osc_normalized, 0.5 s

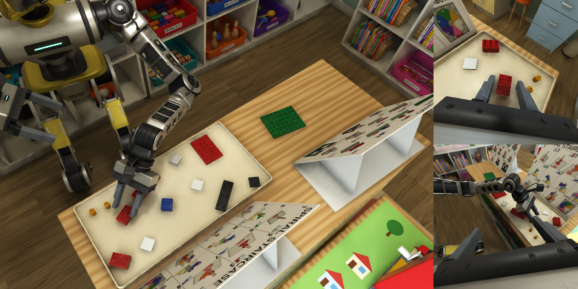R 362 -43 238, 31 76 -57, 95 -25 19, 110. L 564 38 50, 44 -57 -69, -79 -61 0, 46. Camera 973 78 902, -48 27 -83, 44 90 4

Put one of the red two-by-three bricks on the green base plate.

[0.000, 0.000, 0.000, 0.000, 0.000, 0.000, -1.00, 0.020, -0.024, -0.076, 0.000, 0.000, -0.014, 0.16]
